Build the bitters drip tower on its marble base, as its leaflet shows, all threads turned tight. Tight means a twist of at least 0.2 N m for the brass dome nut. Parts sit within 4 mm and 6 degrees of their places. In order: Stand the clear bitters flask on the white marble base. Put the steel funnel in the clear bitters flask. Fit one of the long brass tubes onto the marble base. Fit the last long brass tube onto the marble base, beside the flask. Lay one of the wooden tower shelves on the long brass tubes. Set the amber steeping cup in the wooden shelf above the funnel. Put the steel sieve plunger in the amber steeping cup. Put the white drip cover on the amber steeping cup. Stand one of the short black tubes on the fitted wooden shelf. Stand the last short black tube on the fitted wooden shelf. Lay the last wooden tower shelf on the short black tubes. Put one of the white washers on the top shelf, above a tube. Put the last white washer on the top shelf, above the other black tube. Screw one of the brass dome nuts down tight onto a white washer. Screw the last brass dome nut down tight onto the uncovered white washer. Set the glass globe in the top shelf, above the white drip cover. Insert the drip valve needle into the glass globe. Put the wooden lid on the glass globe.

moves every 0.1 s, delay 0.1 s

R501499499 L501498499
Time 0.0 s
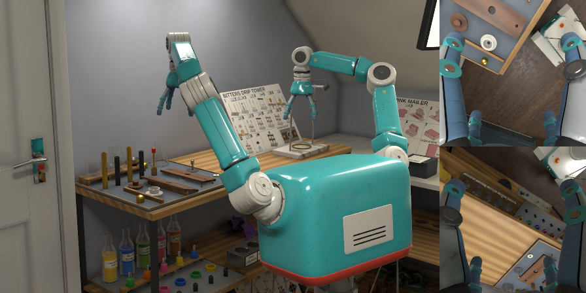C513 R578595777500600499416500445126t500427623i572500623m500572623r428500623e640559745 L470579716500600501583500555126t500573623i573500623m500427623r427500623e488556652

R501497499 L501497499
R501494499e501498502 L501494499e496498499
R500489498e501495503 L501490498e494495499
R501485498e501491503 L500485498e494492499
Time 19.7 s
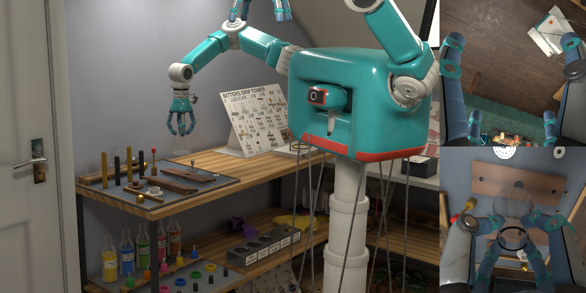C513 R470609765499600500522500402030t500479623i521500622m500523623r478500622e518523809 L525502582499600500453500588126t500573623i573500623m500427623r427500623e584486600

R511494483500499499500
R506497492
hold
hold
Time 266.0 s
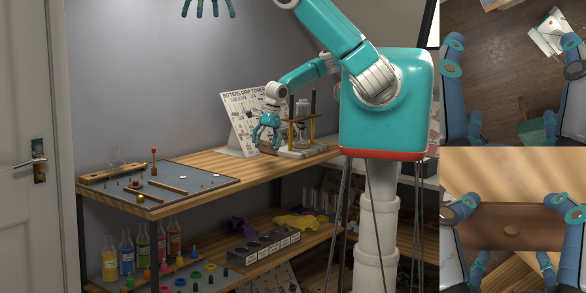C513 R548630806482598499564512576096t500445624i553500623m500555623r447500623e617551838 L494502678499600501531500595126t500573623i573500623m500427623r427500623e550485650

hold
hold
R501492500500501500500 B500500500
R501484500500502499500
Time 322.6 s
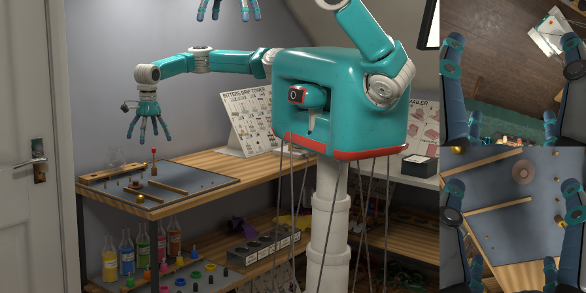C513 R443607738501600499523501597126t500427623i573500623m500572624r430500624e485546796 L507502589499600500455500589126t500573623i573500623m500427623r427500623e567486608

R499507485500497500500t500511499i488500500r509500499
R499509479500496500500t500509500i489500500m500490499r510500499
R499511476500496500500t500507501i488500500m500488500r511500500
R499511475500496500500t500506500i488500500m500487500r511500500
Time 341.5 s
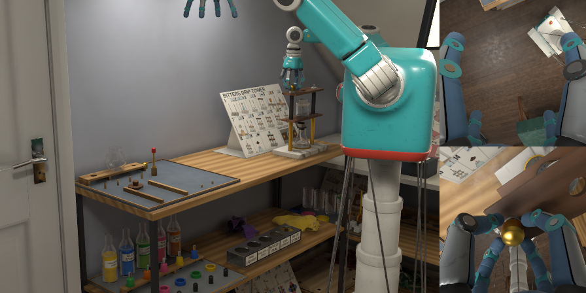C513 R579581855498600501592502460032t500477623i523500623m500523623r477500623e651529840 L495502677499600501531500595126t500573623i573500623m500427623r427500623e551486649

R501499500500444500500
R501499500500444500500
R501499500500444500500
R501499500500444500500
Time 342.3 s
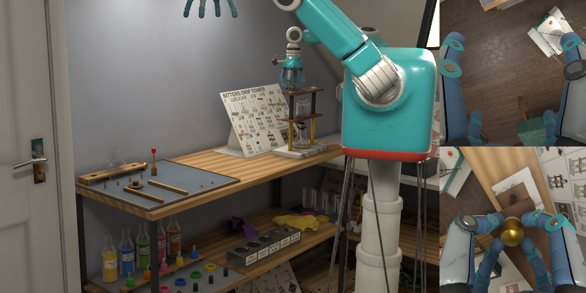C513 R579581855499600498530502595032t500477623i523500623m500523623r477500623e651531840 L495502677499600501531500595126t500573623i573500623m500427623r427500623e551486649

R501498500501445500500e498499500
R501499500500445500500
R501498500500444500500
R501499499500444500500t500505500i495500500m500495500r504500500
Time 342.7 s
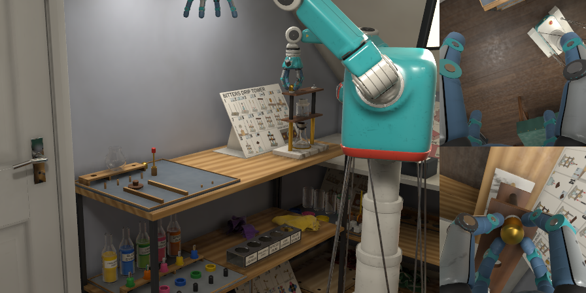C513 R579581855501600498450502587032t500477623i523500623m500523623r477500623e650531840 L495502677499600501531500595126t500573623i573500623m500427623r427500623e551486649

R500499499500444500500
R500499499500456500500t500505500i495500500m500495500r504500500
R501499500500479500500t500505500i495500500m500495500r505500500
R501499500500507500500t500500499i494500500m500495500
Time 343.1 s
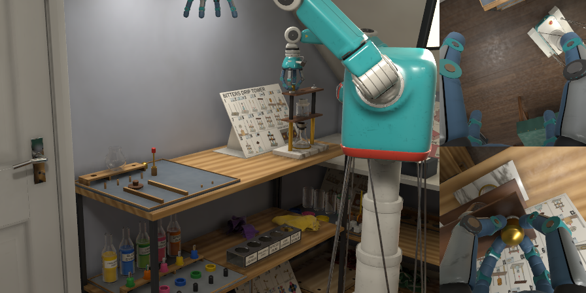C513 R579581854502600498406502534023t500481623i519500623m500518623r481500623e649532841 L495502677499600501531500595126t500573623i573500623m500427623r427500623e551486649

R501499501500534500500t500501499i498500499m500499499r501500500
R501499501500551500500t500506497i492500496m500492496r507500497
R502499500500556500500t500511495i485500492m500486492r513500493
R501498500500556500500t500512495i483500491m500485492r514500492e502496499
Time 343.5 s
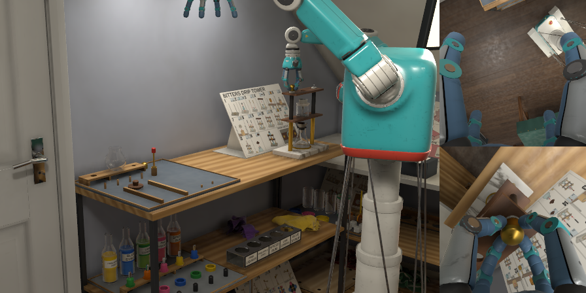C513 R579581855501600498436502577021t500482623i518500624m500517623r483500623e649532841 L495502677499600501531500595126t500573623i573500623m500427623r427500623e551486649

R501498500500556500500
R501498500500556500500
R501498500500556501500t500509496i487500493m500488494r510500495
R501498500500556501500
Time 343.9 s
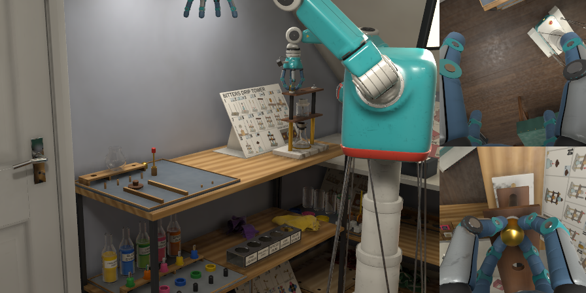C513 R579581855499600498514502599020t500483623i517500623m500516622r483500622e650531840 L496502677499600501531500595126t500573623i573500623m500427623r427500623e551486649

R501498500500556500500t500510496i486500493r511500495
R500498500500556500500t500509496i487500494m500488495
R500498500500556500500t500510496i486500493m500488494
R500498500500556500500t500511495i484500492m500486493r514500493
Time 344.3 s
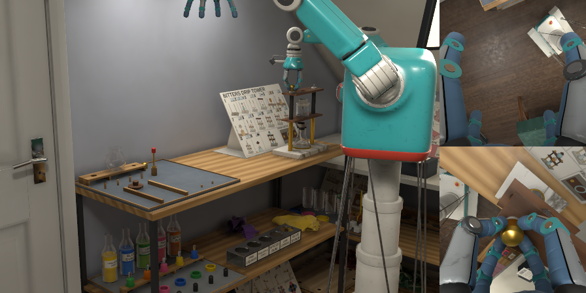C513 R579581854498600499583502556020t500483623i517500623m500516623r483500622e651531840 L496502677499600501531500595126t500573623i573500623m500427623r427500623e551486649

R500498500500556500500t500512494i483500491m500484492r515500492e500495499
R500498500500556500500i482499490m500483491r516499492
R500498500500556501500t500512494
R500498501500556501500
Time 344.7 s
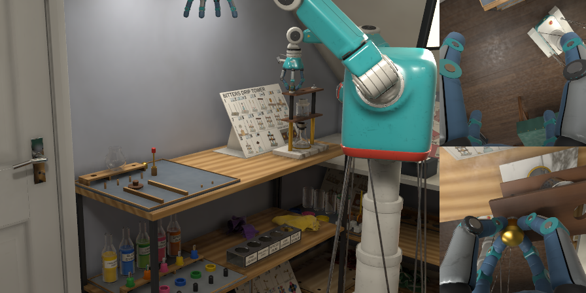C513 R579581854499600501597502476019t500483623i516500623m500516623r483500622e651529840 L496502677499600501531500595126t500573623i573500623m500427623r427500623e551486649

R500498501500556500500
R500498501500556500500
R500498501500556500500
R500498501500556500500
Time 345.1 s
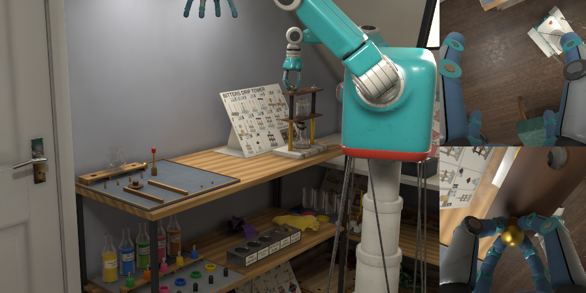C513 R579581854500600502548502412019t500483623i516500623m500516623r483500622e651529840 L495502677499600501531500595126t500573623i573500623m500427623r427500623e551486649

R500498501500556500500
R500498501500556500500
R501498501500556500500
R501498501500556500500
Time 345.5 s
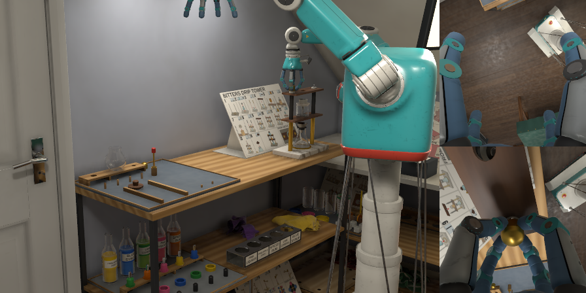C513 R579581854501600502467502406019t500483623i517500623m500516623r483500622e650530840 L496502677499600501531500595126t500573623i573500623m500427623r427500623e551486649

R501498501500556500500
R501498501500556500500t500506497i490500496m500491496r508500496e499496499
R501498501500556500500t500501500i499500500m500499500r500500501
R501498501500544500500t500498500i501500500m500501500r498500500
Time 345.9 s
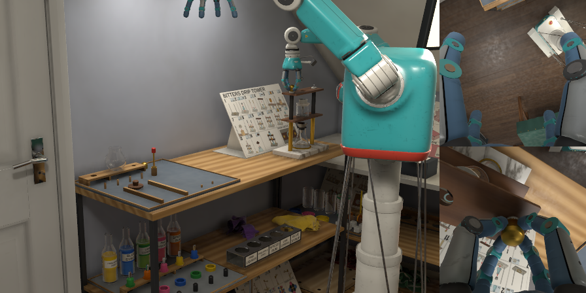C513 R579581854502600500408502461020t500483623i517500623m500517623r483500622e649529840 L495502677499600501531500595126t500573623i573500623m500427623r427500623e551486649

R501498501500521500500t500497500i502500500m500503500r497500500
Rt500496499i503500499m500503499r496500499
R501499500500501500500t500497500r497500500
R501499499m500502500
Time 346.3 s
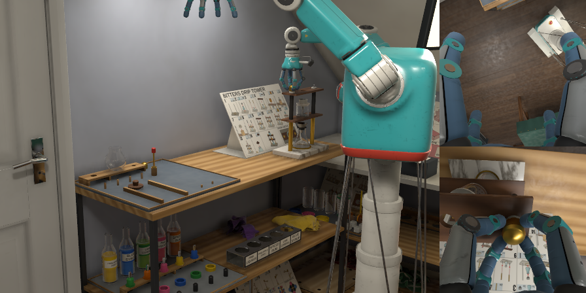C513 R579581855502600500401502490027t500479623i521500623m500520623r480500622e649529840 L495502677499600501531500595126t500573623i573500623m500427623r427500623e551486649

hold
Ri501500500m500502500
Rr499500500
Ri501500500m500501500
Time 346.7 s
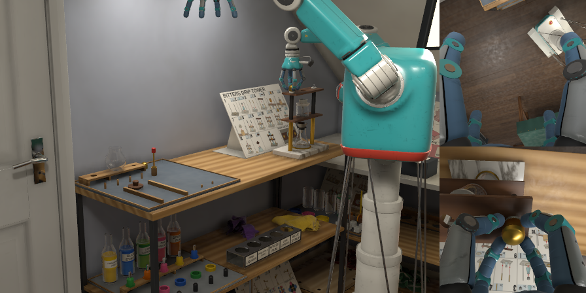C513 R579581855502600500401502490030t500478623i522500623m500522623r479500623e649529840 L495502677499600501531500595126t500573623i573500623m500427623r427500623e551486649

hold
Rt500499500r499500500
hold
R501499500
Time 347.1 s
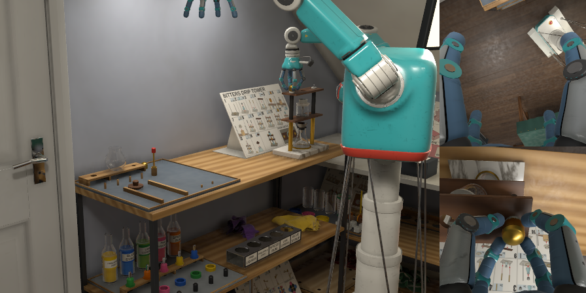C513 R579581855502600500401502490031t500477623i522500623m500522623r478500623e649529840 L495502677499600501531500595126t500573623i573500623m500427623r427500623e551486649

hold
R501499500500496500500
R501499499500477500500
R501499499500456500500
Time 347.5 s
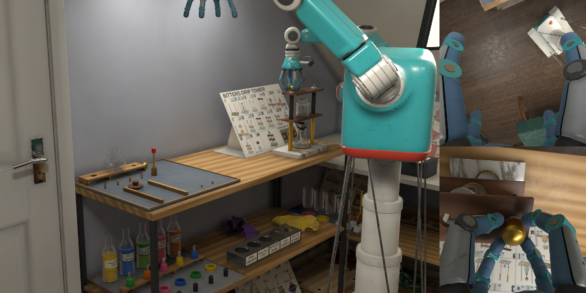C513 R579581855503600500401502484032t500477623i522500623m500522623r478500623e649529840 L495502677499600501531500595126t500573623i573500623m500427623r427500623e551486649

R501498500500446500500
R501498500500444500500
R501499499500444500500
R501499499500444500500
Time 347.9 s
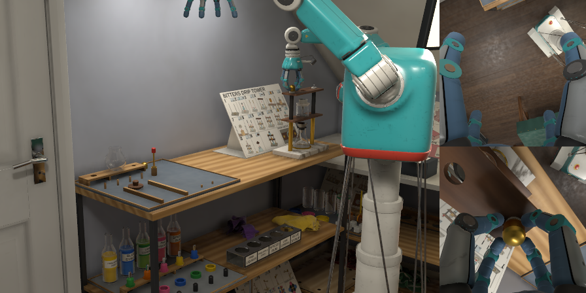C513 R579581855502600501443502418032t500477623i522500623m500522623r478500623e649530840 L495502677499600501531500595126t500573623i573500623m500427623r427500623e551486649

R501498500500444500500
R501498500500444500500
R501499500501444500500
R501499500501444501500
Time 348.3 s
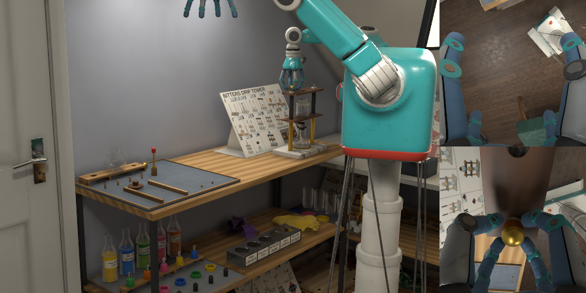C513 R579581855501600502523502403032t500477623i522500623m500522623r478500623e650530840 L495502677499600501531500595126t500573623i573500623m500427623r427500623e551486649

R501499500500444500500e503497499
R501499499500444500500
R501498499500445500500
R501499500500445500500
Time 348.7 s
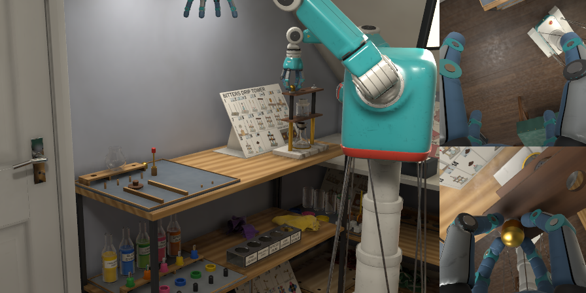C513 R579581855499600502587502451032t500477623i522500623m500522623r478500623e651529840 L495502677499600501531500595126t500573623i573500623m500427623r427500623e551486649

R501499500500444500500
R501499500500444500500
R501498500500444500500
R501498499500444500500
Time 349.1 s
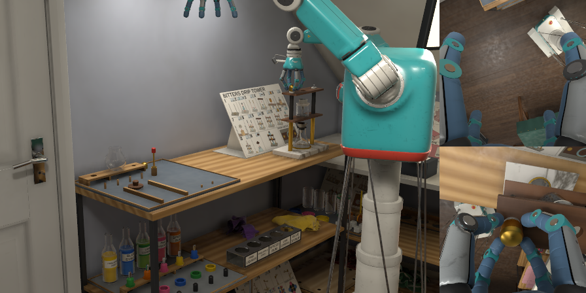C513 R579581855498600500595502532032t500477623i522500623m500522623r478500623e651530840 L495502677499600501531500595126t500573623i573500623m500427623r427500623e551486649

R501499499500444500500
R500499500500444500500
R500499500500444500500
R501498500501444501500e499498500
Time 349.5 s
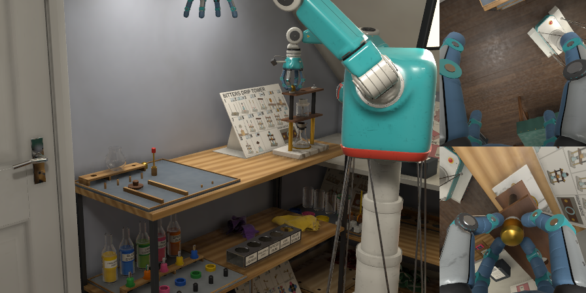C513 R579581855499600498540502592032t500477623i522500623m500522623r478500623e651531840 L496502677499600501531500595126t500573623i573500623m500427623r427500623e551486649

R501499500501444501500
R501498500500444500500
R501499500500444499500
R501499500500444500500t500504500i496500500m500497500r503500500
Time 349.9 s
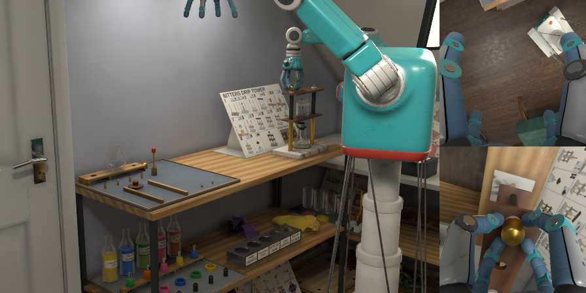C513 R579581855500600498458502591032t500477623i522500623m500522623r478500623e650531840 L496502677499600501531500595126t500573623i573500623m500427623r427500623e551486649

R501499499500444500500t500505500m500496500r504500500
R501499499500448500500t500505500i495500500m500496500
R501498499500468500500t500505500i495500500m500496500r504500500
R501499500500492500500t500505500i497500500m500496500r504500500
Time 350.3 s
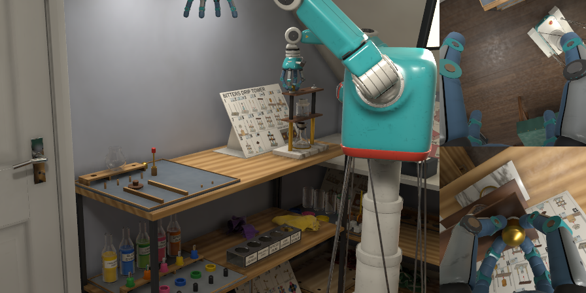C513 R579581854502600498407502536024t500482623i519500623m500519623r481500623e649532841 L495502677499600501531500595126t500573623i573500623m500427623r427500623e551486649

R501499500500521500500t500500499i500500499m500501500
R501499500500544500500t500503498i495500498m500496498r502500499
R501499500500554500500t500508496i488500495m500489495r509500496e501495499
R501499500500556500500t500512495i482500492m500483492r514500493
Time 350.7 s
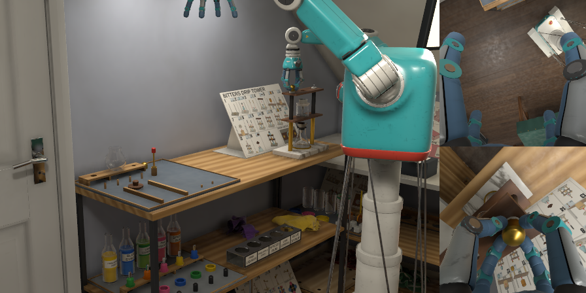C513 R579581854501600498428502569022t500483623i519500623m500519623r483500623e649532841 L496502677499600501531500595126t500573623i573500623m500427623r427500623e551486649

R501498500500556500500t500510496i485500493m500486494r512500494
R501498501500556500500t500509496i487500494m500488495r511500495
R501498501500556500500
R501498501500556500500t500510495i486500493m500487494r512500494
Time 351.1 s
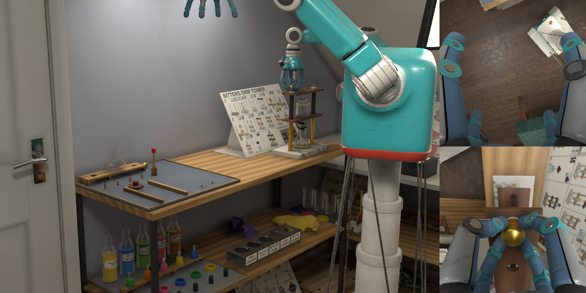C513 R579581854500600498503502600020t500483623i517500623m500517623r484500623e650531840 L496502677499600501531500595126t500573623i573500623m500427623r427500623e551486649

R501498501500556500500t500511495i484500492m500485493r513500493
R501498501500556500500t500512494i482500491m500484492r515500492
R501498501501556500500t500513493m500483491r516500491
R501498501501556500500
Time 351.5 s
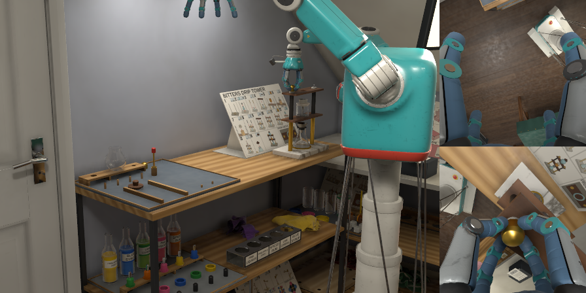C513 R579581854498600499576502565020t500484623i517500623m500517623r484500622e651531840 L495502677499600501531500595126t500573623i573500623m500427623r427500623e551486649

R501498501500556501500
R501498501500556501500
R501498501500556500500e500496499
R501498501500556500500
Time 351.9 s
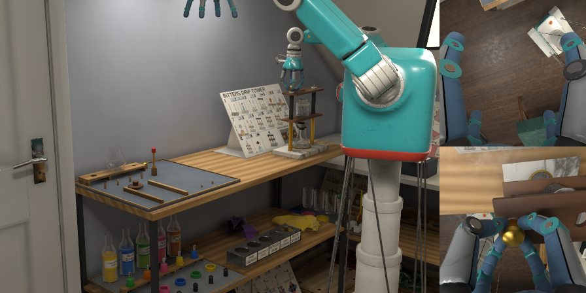C513 R579581854498600501599502487019t500484623i517500623m500517623r484500622e651530840 L495502677499600501531500595126t500573623i573500623m500427623r427500623e551486649

R502498501500556500500
R502498501500556500500
R502498501500556500500
R502498501500556500500
